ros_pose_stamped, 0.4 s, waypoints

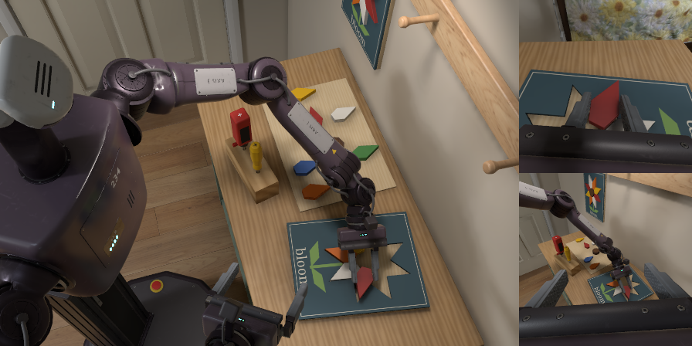R 424 -53 487, 14 91 -39, 99 -10 14, 110. L 599 167 58, 28 -77 -58, -94 -35 0, 41. Base. Camera 525 -348 1340, -17 49 -86, 96 26 -4
right_pose: {position: {x: 0.4238, y: -0.0532, z: 0.4871}, orientation: {x: -0.591, y: -0.587, z: -0.445, w: 0.328}}
right_gripper: {position: 0.1100}
left_pose: {position: {x: 0.5995, y: 0.1668, z: 0.0575}, orientation: {x: 0.729, y: -0.507, z: 0.377, w: 0.264}}
left_gripper: {position: 0.0407}
base: {forward: 0.0000, left: 0.0000, turn_left: 0.000}

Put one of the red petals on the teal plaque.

right_pose: {position: {x: 0.4238, y: -0.0533, z: 0.4871}, orientation: {x: -0.591, y: -0.588, z: -0.445, w: 0.327}}
left_pose: {position: {x: 0.5989, y: 0.1661, z: 0.0496}, orientation: {x: 0.725, y: -0.510, z: 0.380, w: 0.266}}
left_gripper: {position: 0.0308}
base: {forward: 0.0001, left: 0.0000, turn_left: 0.000}
